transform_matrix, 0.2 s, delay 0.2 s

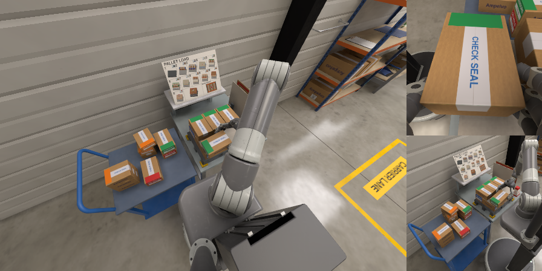R 405 -215 222, -4 73 -69, 100 5 0, 109, tips 0 -68 176, 30 64 178, 0 64 178, -30 64 178. Base. Camera 5 126 1002, 51 -23 -82, -42 -91 0
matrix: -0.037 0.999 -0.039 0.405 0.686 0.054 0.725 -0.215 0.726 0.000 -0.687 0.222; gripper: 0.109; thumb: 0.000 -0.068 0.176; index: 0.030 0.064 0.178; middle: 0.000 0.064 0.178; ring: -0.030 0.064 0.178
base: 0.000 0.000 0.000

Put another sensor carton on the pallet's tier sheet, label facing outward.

matrix: -0.030 0.999 -0.035 0.405 0.608 0.046 0.793 -0.219 0.793 0.003 -0.609 0.208; gripper: 0.094; thumb: 0.000 -0.046 0.176; index: 0.030 0.050 0.178; middle: 0.000 0.050 0.178; ring: -0.030 0.048 0.178
